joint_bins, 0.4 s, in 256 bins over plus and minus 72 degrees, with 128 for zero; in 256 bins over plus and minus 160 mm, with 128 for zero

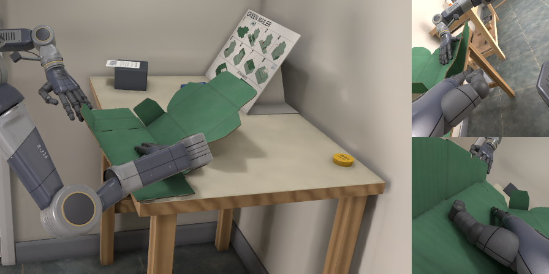R joints 48 45 -60 71 92 -83 -79, 499 -150 754, 4 32 -95, 9 94 32, 70, tips 94 65 66, 26 145 96, 4 155 99, -19 146 96, -42 122 86. L joints 77 67 -89 99 104 -75 -66, 396 228 802, 1 -8 -100, -12 99 -8, 49, tips 46 -84 63, 27 -144 97, 5 -153 102, -16 -145 98, -40 -125 83. Torso joints 467. Base. Camera -85 -1152 1389, 54 74 -40, 83 -56 9

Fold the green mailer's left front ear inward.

128 128 128 128 128 128 128 147 128 128 128 128 128 128 128 128 128 128 128 128 128 128 128 101 137 136 111 130 126 120 130 128 128 128 128 128 128 128 128 128 124 128 128 128 130 131 128 128 128 128
